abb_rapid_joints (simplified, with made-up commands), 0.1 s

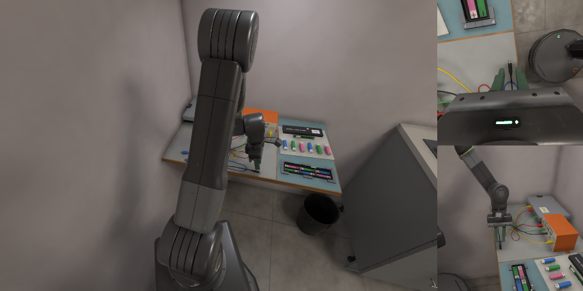R joints 33 44 104 -22 34 107, 368 -326 861, -11 -18 -98, -85 52 0, 23. Torso joints 473. Camera -91 -23 1516, 67 -18 -72, -26 -97 0
MoveAbsJ [32.9,43.9,103.8,-21.9,33.7,107.1], v10, fine, tool0;
g_MoveTo 23.3;
Set_torso [473.1];

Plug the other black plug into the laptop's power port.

MoveAbsJ [32.8,44.2,103.7,-22.0,33.6,107.2], v20, fine, tool0;
